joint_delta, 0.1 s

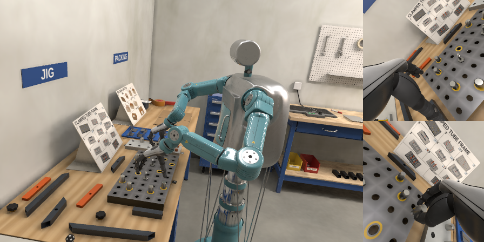R joints 71 39 -101 112 26 -76 98, 456 -159 100, 0 0 -100, 99 -17 0, 16, tips 15 32 124, 24 63 125, 6 63 125. L joints 24 56 -26 113 51 -65 16, 462 300 168, 0 0 -100, -94 34 0, 96, tips 15 12 123, 21 -106 124, 4 -106 125. Torso joints 430. Base. Camera 442 1331 733, -8 -95 -30, -99 5 10

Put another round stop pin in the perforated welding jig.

R481442497539484417553485t501511497i499493498m500494498 L500501500501500500500500 B500500500
